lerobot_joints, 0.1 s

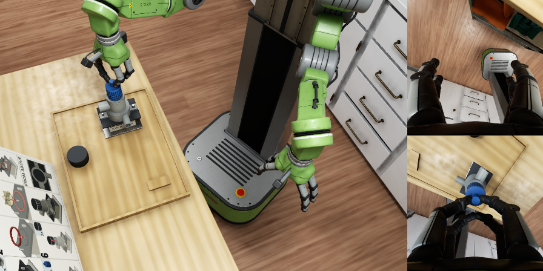R joints -1 -25 92 49 109 161 -165, 469 -190 217, 0 1 -100, 8 -100 -1, 10, tips 18 -11 147, 18 15 146, -18 6 144, -18 -5 143. L joints 27 -39 77 77 65 -154 128, 365 342 147, 0 0 -100, 0 -100 0, 126, tips 18 74 147, 18 -74 147, -18 -74 147, -18 74 147. Torso joints 797. Base. Camera 889 462 1114, -42 -33 -84, -68 73 5
{"right_j1.pos": -0.8, "right_j2.pos": -24.6, "right_j3.pos": 92.5, "right_j4.pos": 49.5, "right_j5.pos": 109.0, "right_j6.pos": 160.9, "right_j7.pos": -164.9, "right_grip.pos": 8, "right_thumb_x.pos": 17.8, "right_thumb_y.pos": -11.3, "right_thumb_z.pos": 146.7, "right_index_x.pos": 18.4, "right_index_y.pos": 14.7, "right_index_z.pos": 146.5, "right_middle_x.pos": -18.4, "right_middle_y.pos": 6.2, "right_middle_z.pos": 143.9, "right_ring_x.pos": -18.4, "right_ring_y.pos": -4.9, "right_ring_z.pos": 143.3, "left_j1.pos": 26.9, "left_j2.pos": -39.1, "left_j3.pos": 77.2, "left_j4.pos": 76.9, "left_j5.pos": 64.8, "left_j6.pos": -153.6, "left_j7.pos": 127.9, "left_grip.pos": 100, "left_thumb_x.pos": 18.4, "left_thumb_y.pos": 74.0, "left_thumb_z.pos": 146.6, "left_index_x.pos": 18.4, "left_index_y.pos": -74.1, "left_index_z.pos": 146.5, "left_middle_x.pos": -18.4, "left_middle_y.pos": -74.1, "left_middle_z.pos": 146.5, "left_ring_x.pos": -18.4, "left_ring_y.pos": 74.1, "left_ring_z.pos": 146.5, "t1.pos": 797.4, "forward.pos": 0.0, "left.pos": 0.0, "turn_left.pos": 0.0}

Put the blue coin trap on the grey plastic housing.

{"right_j1.pos": -0.7, "right_j2.pos": -25.1, "right_j3.pos": 89.4, "right_j4.pos": 51.4, "right_j5.pos": 114.1, "right_j6.pos": 155.2, "right_j7.pos": -159.8, "right_grip.pos": 0, "right_thumb_x.pos": 18.3, "right_thumb_y.pos": 4.3, "right_thumb_z.pos": 139.6, "right_index_x.pos": 18.9, "right_index_y.pos": -6.9, "right_index_z.pos": 136.5, "right_middle_x.pos": -18.4, "right_middle_y.pos": -6.3, "right_middle_z.pos": 137.4, "right_ring_x.pos": -18.4, "right_ring_y.pos": 6.3, "right_ring_z.pos": 137.4, "left_j1.pos": 26.9, "left_j2.pos": -39.0, "left_j3.pos": 76.9, "left_j4.pos": 77.0, "left_j5.pos": 64.6, "left_j6.pos": -153.4, "left_j7.pos": 127.7, "left_grip.pos": 100, "left_thumb_x.pos": 18.4, "left_thumb_y.pos": 74.0, "left_thumb_z.pos": 146.6, "left_index_x.pos": 18.4, "left_index_y.pos": -74.1, "left_index_z.pos": 146.5, "left_middle_x.pos": -18.4, "left_middle_y.pos": -74.1, "left_middle_z.pos": 146.5, "left_ring_x.pos": -18.4, "left_ring_y.pos": 74.1, "left_ring_z.pos": 146.5, "t1.pos": 798.7, "forward.pos": -0.1, "left.pos": 0.0, "turn_left.pos": 0.0}
